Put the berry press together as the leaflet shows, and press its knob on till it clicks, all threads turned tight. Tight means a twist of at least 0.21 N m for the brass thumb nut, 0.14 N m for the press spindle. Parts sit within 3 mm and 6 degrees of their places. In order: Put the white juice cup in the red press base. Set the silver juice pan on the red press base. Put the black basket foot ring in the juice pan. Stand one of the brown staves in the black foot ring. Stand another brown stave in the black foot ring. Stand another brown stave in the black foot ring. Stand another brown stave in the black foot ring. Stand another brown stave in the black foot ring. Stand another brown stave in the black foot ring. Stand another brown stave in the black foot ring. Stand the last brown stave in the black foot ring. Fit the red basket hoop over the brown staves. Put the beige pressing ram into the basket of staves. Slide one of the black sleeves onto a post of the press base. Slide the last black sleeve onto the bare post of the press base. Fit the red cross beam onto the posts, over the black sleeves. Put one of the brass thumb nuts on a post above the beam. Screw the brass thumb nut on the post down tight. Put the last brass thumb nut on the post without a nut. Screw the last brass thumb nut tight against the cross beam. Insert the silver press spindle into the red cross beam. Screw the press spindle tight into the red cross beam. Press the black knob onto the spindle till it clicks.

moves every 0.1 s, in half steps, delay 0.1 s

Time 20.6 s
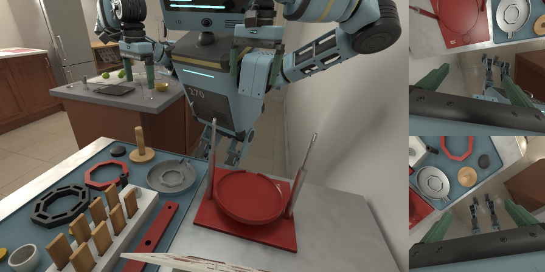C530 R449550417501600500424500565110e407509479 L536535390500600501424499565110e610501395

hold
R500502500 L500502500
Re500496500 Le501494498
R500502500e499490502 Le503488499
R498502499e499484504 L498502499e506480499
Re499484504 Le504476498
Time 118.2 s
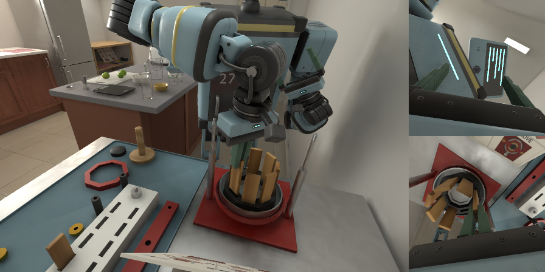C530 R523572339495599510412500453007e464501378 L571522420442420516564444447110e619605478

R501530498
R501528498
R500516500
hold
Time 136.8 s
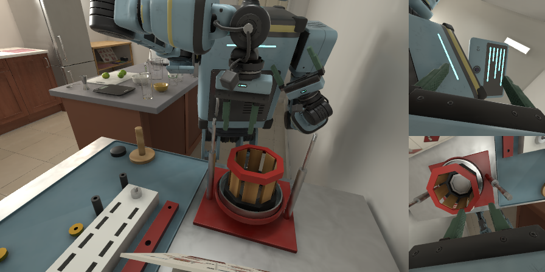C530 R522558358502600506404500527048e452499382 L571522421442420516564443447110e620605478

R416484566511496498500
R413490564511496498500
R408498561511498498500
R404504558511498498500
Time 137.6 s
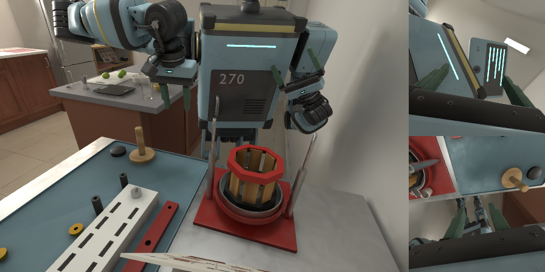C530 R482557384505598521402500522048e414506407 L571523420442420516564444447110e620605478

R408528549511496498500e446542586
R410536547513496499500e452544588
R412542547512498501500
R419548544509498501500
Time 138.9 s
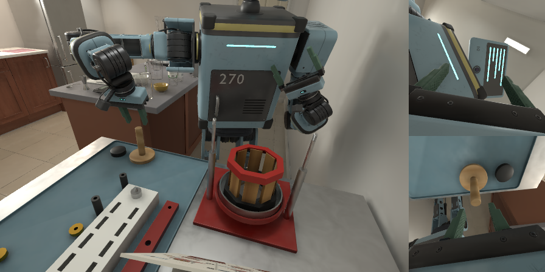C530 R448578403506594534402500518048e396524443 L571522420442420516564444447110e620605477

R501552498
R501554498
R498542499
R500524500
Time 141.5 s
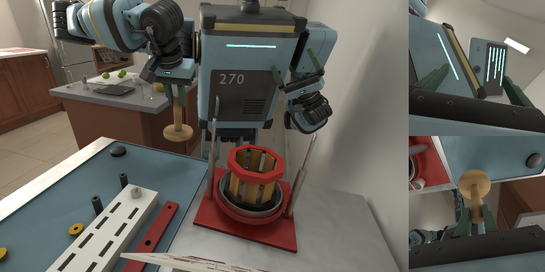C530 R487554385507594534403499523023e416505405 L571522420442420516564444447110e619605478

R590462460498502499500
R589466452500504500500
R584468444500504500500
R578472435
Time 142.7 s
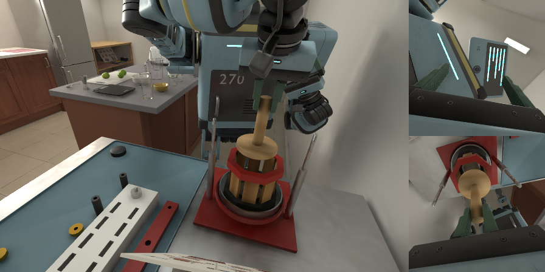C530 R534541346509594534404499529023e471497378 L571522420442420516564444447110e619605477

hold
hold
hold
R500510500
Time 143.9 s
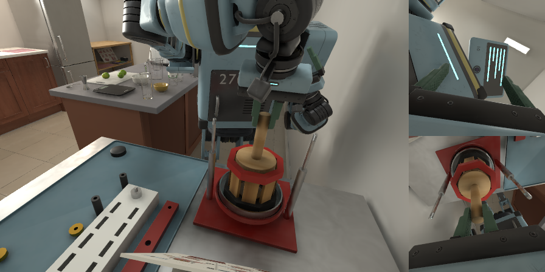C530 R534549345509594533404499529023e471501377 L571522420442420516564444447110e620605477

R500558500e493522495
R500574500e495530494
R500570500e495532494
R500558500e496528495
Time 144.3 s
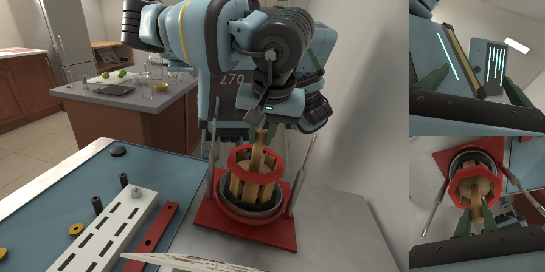C530 R535561345509594533404499529023e470505376 L571522420442420516564444447110e620605478

R500540500e498518496
R500518500
hold
hold
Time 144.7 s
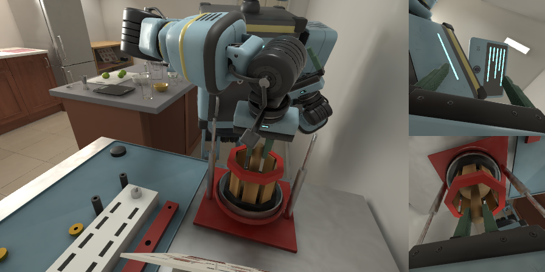C530 R534568345510594533404500529023e469510375 L571522421442420516564444447110e620605477

hold
R500504500500500500517
hold
hold
hold
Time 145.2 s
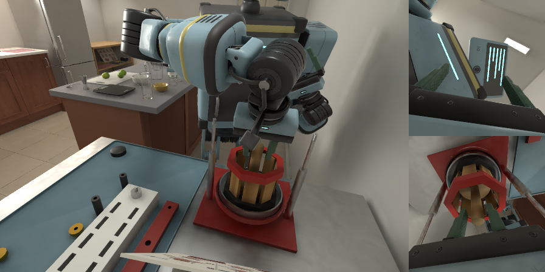C530 R535569345510594533404500529040e469510375 L571523420442420516564444447110e620605478

R500480500
R500446500
R483426500499496502500
R451428498496490502503
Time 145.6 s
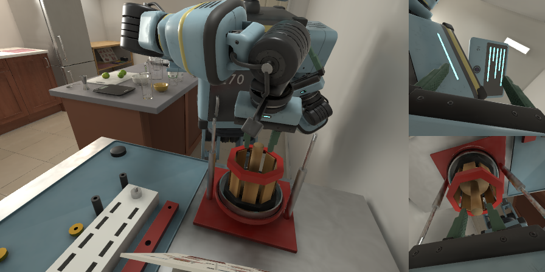C530 R534563345510594533404500529040e469507375 L571522420442420516564444447110e620605477

R420444496492486502500e442464521
R400466497490482500500e424472526
R392488502491480503500e418486528
R392508509491480503500e414500531
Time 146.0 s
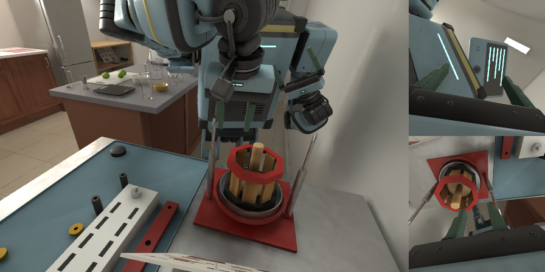C530 R516551344505596528402500517043e458500379 L571522420442420516564444447110e620605478

R395518515489480502500e409508537
R397530519490480500500e411514541
R400542522490480500500e416520545
R404544524490480500500
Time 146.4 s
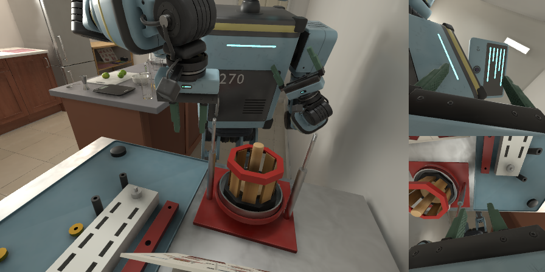C530 R493556348501598520400500502043e438502387 L571523420442420516564444447110e620605478

R407548526490482500500
R410554526490482500500
R411554524490480500500
R413556525491480499500
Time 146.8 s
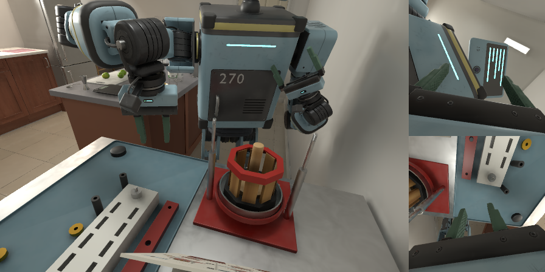C530 R472567353498599512401500487043e420508399 L571522420442420516564444447110e620605478

R415562525489480498500
R421566523489480498500e450528570
R428572521491482499500
R440574517491486499500
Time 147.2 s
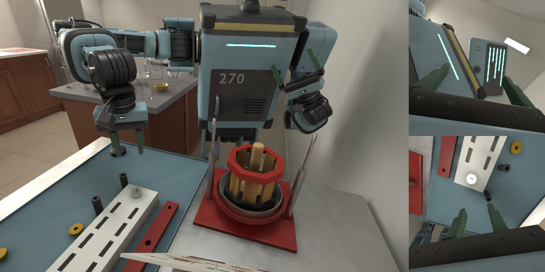C530 R454581358499600504404500472043e407516414 L571522420442420516564443447110e620605478

R459568513494490498500
R481552506
R494532501
R500512500
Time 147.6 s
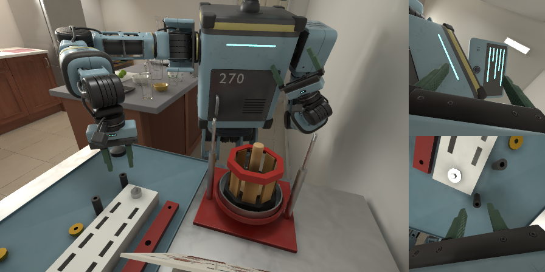C530 R446594361500600501406500466043e403521421 L571522420442420516564444447110e619605478

R500502500
hold
hold
R500524500
R500548500
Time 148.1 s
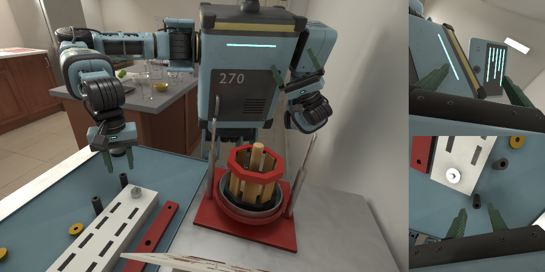C530 R446595361500600501406500466043e403522421 L571522420442420516564444447110e619605478

R500552500
R500536500
R500520500
hold
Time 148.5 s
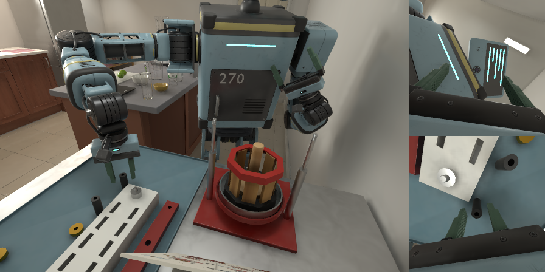C530 R446604361500600501406500466043e404524420 L571522420442420516564444447110e619605478

hold
R500500500500500500467
hold
hold
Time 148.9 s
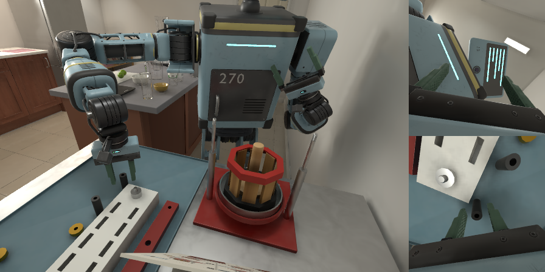C530 R446605361500600501406500466037e404525419 L571522420442420516564444447110e619605478

hold
hold
hold
R500494500
R503466499
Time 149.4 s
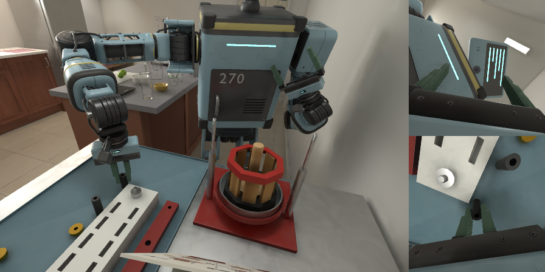C530 R446605361500600501406500466018e404525419 L571522420442420516564444447110e619605478

R506434499e495478507
R515412496e499472502
R526406494502502501500e506474492
R544404489500502500500e513472477
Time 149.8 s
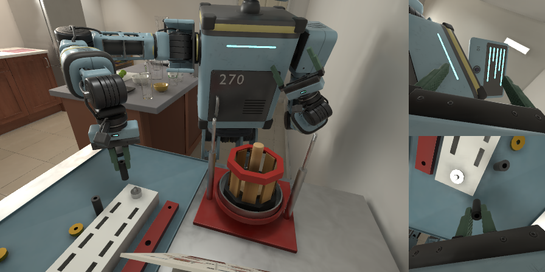C530 R448593361500600501406500466018e403521420 L571523420442420516564444447110e620605477

R556416485500502500500e523466463
R568428481502502501500
R579430477500504500500
R583446477
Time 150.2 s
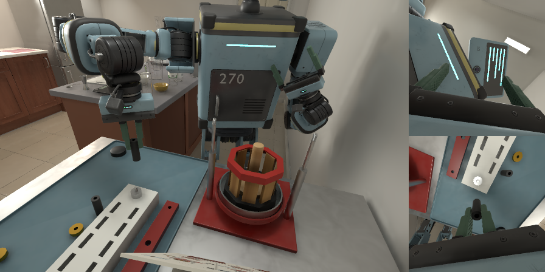C530 R462572356499600501405499468018e408514413 L571522421442420516564444447110e619605477

R585448478
R586448477500502500500
R587446475e561462447
R586446474499502497500e564460452
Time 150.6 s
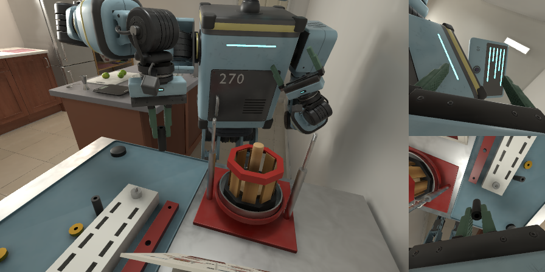C530 R481560351499600501405499470018e419507400 L571522420442420516564444447110e619605478

R585446475e567464456
R588450478500502500500e573468458
R590456479500504500500e579470459
R594460479e583472464
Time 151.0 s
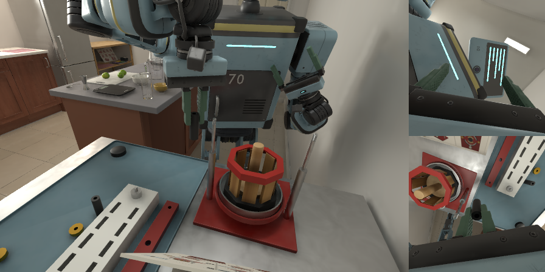C530 R498550347500600501404500471018e435499390 L571522420442420516564444447110e619605477

R596466483500502500500
R598466484
R598470484498502499500
R598472484
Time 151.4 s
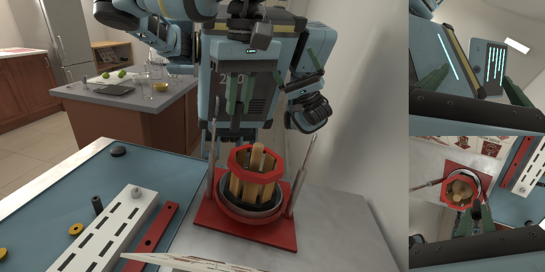C530 R522541342500600501404500473018e454494383 L571522420442420516564444447110e619605478

R599474486500502500500e602482490
R601476487500504500500
R599478486
R596486488
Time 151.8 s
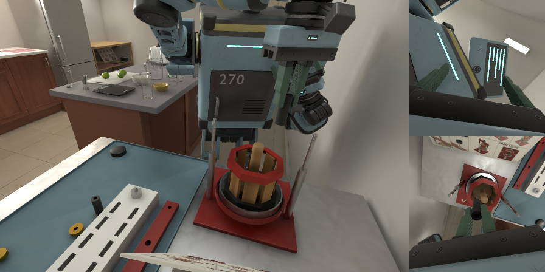C530 R541536340500600502403500476018e477491380 L571523420442420516564444447110e619605477

R584500487
R554516491
R522524496
R504518498
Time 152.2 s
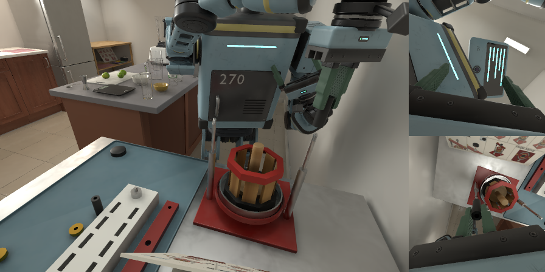C530 R559536337499600501403500476018e497493381 L571522420442420516564444447110e619605477

hold
hold
hold
R500508500
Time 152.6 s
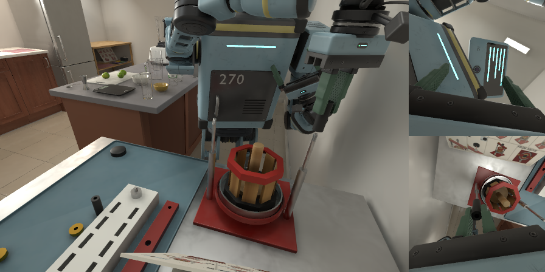C530 R560538337500600501403500476018e498494381 L571522420442420516564444447110e620605477

R498516499
R498518499e496500499
R500514500
R502506501
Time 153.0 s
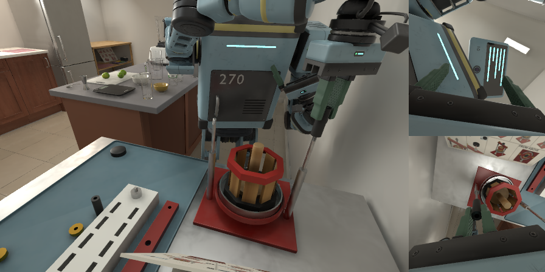C530 R560541337500600501403500476018e497495380 L571522420442420516564444447110e620605477

R500504500
hold
hold
R500532500
R500564500
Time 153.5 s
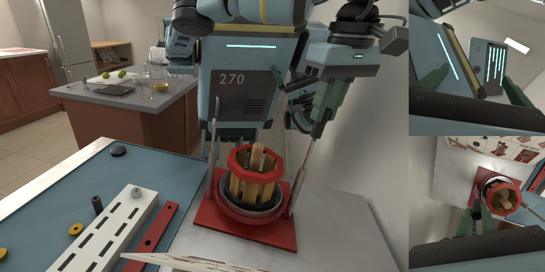C530 R560541337500600501403500476018e497495380 L571522420442420516564444447110e620605477

R500580500
R500578500
R500564500
R500544500e498514496
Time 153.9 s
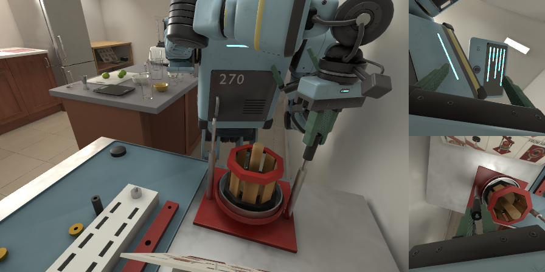C530 R560557337500600501403500476018e494503377 L571522420442420516564444447110e620605477

R500520500e500502500
hold
hold
R500502500500502500516
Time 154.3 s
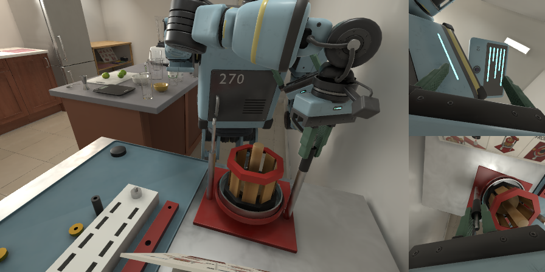C530 R560563337500600501403500476018e494505377 L571522421442420516564444447110e620605478

hold
R500500500500500500500
hold
R500494500
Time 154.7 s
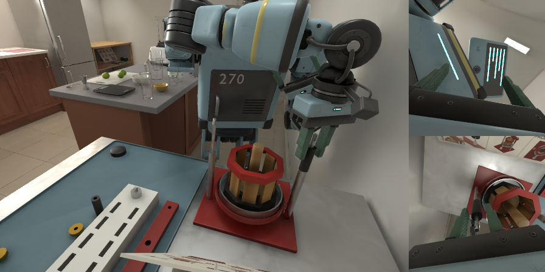C530 R560563337500600501403500476034e494505377 L571522420442420516564444447110e620605478

R500466500
R497432501500498500508
R483410500500492500500
R462412503500486500500
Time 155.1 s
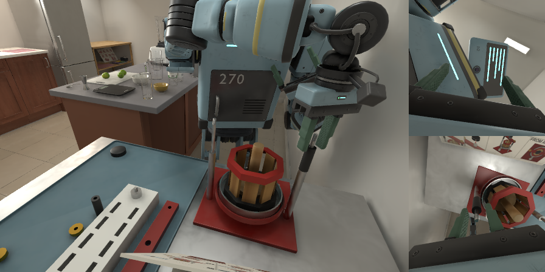C530 R559556337500600501403500476042e494501378 L571522420442420516564444447110e619605477

R430438503500484500500e436462505
R407468502500482500500e408474503
R395492501500480500500e397492502
R394512503502478501500e397506505
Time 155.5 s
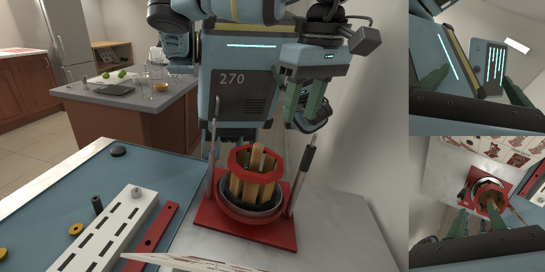C530 R548542338500600500406500466042e481494379 L571522421442420516564444447110e620605478

R397524502502478501500e402514508
R400536502502480501500e404522512
R401540503500480500500e412524515
R401542500500480500500e415526522
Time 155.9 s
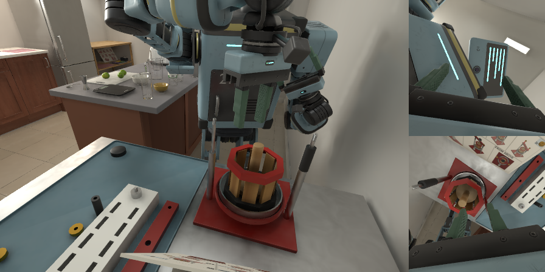C530 R523546338500600501414500449042e459497380 L571523420442420516564444447110e620605478

R402544501500480500500e421528523
R404548502502480501500e426530527
R405546501502480501500e431530530
R405542501500480500500e433528534
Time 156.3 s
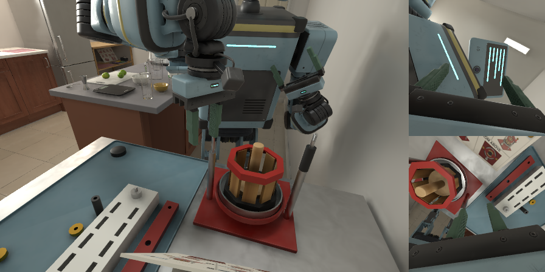C530 R503555338500600501422501438042e440503385 L571523420442420516564444447110e620605478

R405550501500480500500e437530535
R403548499500480500500
R402546501499480502500
R405550501499480502500
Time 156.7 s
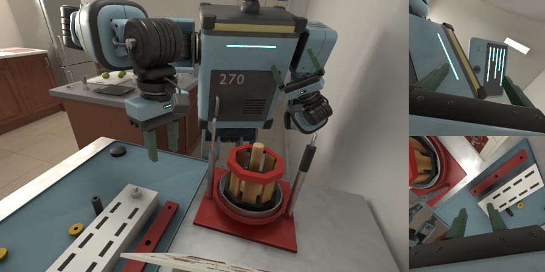C530 R482565338500600501432501426042e426510393 L571522420442420516564444447110e620605477

R407550502500480500500
R407550502500480500500e462520537
R405552501500480500500
R408552500500480500500
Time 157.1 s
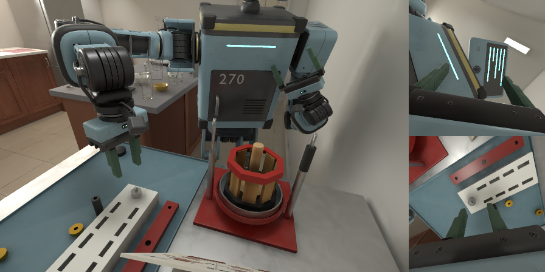C530 R458578339500600501446501416042e416516402 L571522420442420516564444447110e620605477

R417556501500484500500
R427556501499490502500
R453550502499494502500
R481538499
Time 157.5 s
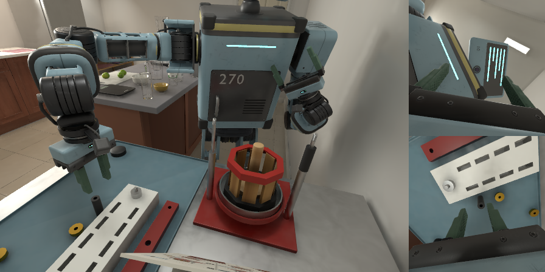C530 R441588339500600501456501410042e410521408 L571522420442420516564444447110e620605477

R494520498
hold
hold
hold
R500526500
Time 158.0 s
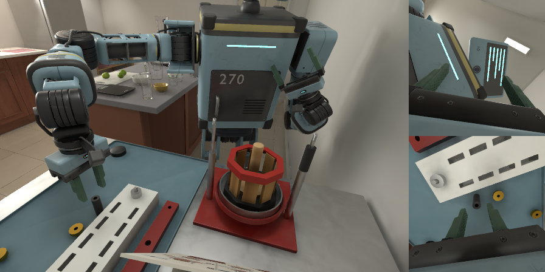C530 R437595339500600500458500409042e410523409 L571522420442420516564444447110e620605477

R500548500e507510490
R500550500
R501536498500500500500
R502522501
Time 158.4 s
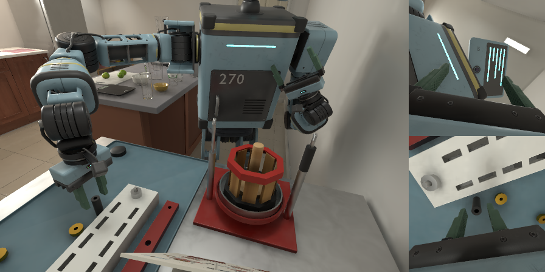C530 R437603339500600500457500409042e411525407 L571522420442420516564444447110e620605477

hold
hold
R500500500500500500468
hold
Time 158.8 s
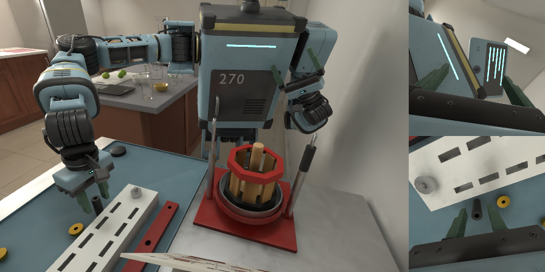C530 R437605339499600501458500409042e411526407 L571522420442420516564444447110e620605478

hold
hold
R500494500
R506466502
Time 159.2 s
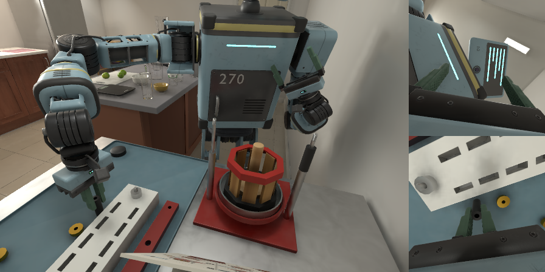C530 R437606339499600501458500409018e411526407 L571522420442420516564444447110e620605478

R515432503
R530412506500502500500
R544410510e501466498
R553408512500504500500e505462496
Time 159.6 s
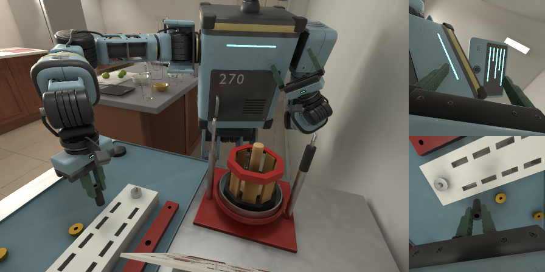C530 R441593340500600500457500410018e410522408 L571522420442420516564444447110e619605477

R555408511
R555408511501502498500
R557414512503504499500
R560412512
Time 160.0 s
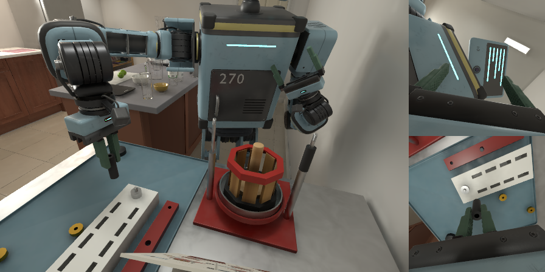C530 R452573342500600500455500411018e412515407 L571522420442420516564444447110e619605478

R563414511500502500500e524460480
R566416514500502500500e526458479
R567418512500504500500e533456477
R570420511
